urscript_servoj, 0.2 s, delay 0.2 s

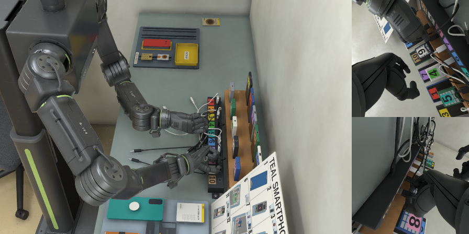R joints 59 49 -109 97 -67 -32 62, 553 -144 55, 94 -4 -34, 6 100 4, 4, tips 13 26 90, 15 49 92, 5 37 53, -8 36 48, -18 35 43. L joints 12 1 -60 97 -73 -63 0, 488 -35 139, 79 60 -14, -62 77 -17, 13, tips 14 -22 90, 14 -57 91, 5 -36 62, -8 -34 56, -18 -33 50. Torso joints 791. Base. Camera 492 -991 1109, -7 70 -71, 99 11 0
servoj([1.0349, 0.8487, -1.8938, 1.6928, -1.1730, -0.5608, 1.0827]) # right
rq_move(242) # right
set_thumb([0.013, 0.026, 0.090]) # right
set_index([0.015, 0.049, 0.092]) # right
set_middle([0.005, 0.037, 0.053]) # right
set_ring([-0.008, 0.036, 0.048]) # right
set_little([-0.018, 0.035, 0.043]) # right
servoj([0.2019, 0.0215, -1.0507, 1.6850, -1.2788, -1.1080, 0.0051]) # left
rq_move(215) # left
set_thumb([0.014, -0.022, 0.090]) # left
set_index([0.014, -0.057, 0.091]) # left
set_middle([0.005, -0.036, 0.062]) # left
set_ring([-0.008, -0.034, 0.056]) # left
set_little([-0.018, -0.033, 0.050]) # left
set_torso([0.791])
set_base([0.000, 0.000, 0.0000])

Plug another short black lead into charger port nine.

servoj([1.0310, 0.8528, -1.8908, 1.6614, -1.2856, -0.5243, 1.1847]) # right
rq_move(255) # right
set_thumb([0.019, 0.055, 0.069]) # right
set_index([0.022, 0.023, 0.068]) # right
set_ring([-0.009, 0.036, 0.047]) # right
set_little([-0.018, 0.035, 0.044]) # right
servoj([0.2022, 0.0218, -1.0500, 1.6849, -1.2779, -1.1075, 0.0050]) # left
set_thumb([0.014, -0.021, 0.090]) # left
set_index([0.015, -0.058, 0.091]) # left
set_middle([0.005, -0.037, 0.062]) # left
set_ring([-0.009, -0.034, 0.056]) # left
set_little([-0.017, -0.033, 0.050]) # left
set_base([0.000, 0.000, -0.0001])
